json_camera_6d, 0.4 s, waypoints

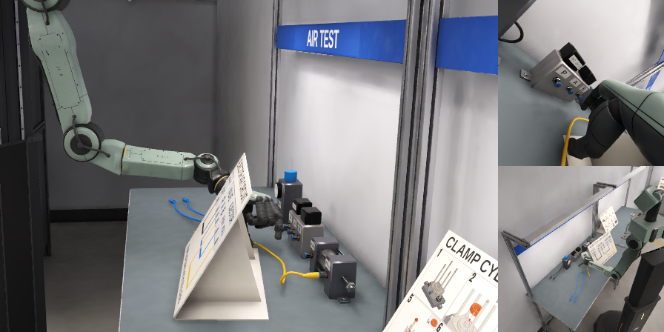R 38 191 1620, 21 95 -24, 82 -30 -49, 46, tips 20 12 147, 20 101 149, 8 53 90, -13 49 80. Base. Camera 565, 3 -98 -21
{"arm": {"position": [0.038, 0.191, 1.620], "rotation": [0.533, 0.098, 0.841, 0.821, -0.301, -0.485], "gripper": 0.046, "thumb": [0.020, 0.012, 0.147], "index": [0.020, 0.101, 0.149], "middle": [0.008, 0.053, 0.090], "ring": [-0.013, 0.049, 0.080]}, "base": [0.000, 0.000, 0.000]}

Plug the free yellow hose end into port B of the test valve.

{"arm": {"position": [0.003, 0.187, 1.649], "rotation": [0.350, 0.144, 0.926, 0.903, -0.317, -0.292], "gripper": 0.047, "thumb": [0.018, 0.010, 0.147], "index": [0.020, 0.100, 0.148], "middle": [0.008, 0.053, 0.090], "ring": [-0.013, 0.049, 0.080]}, "base": [0.000, 0.000, 0.001]}
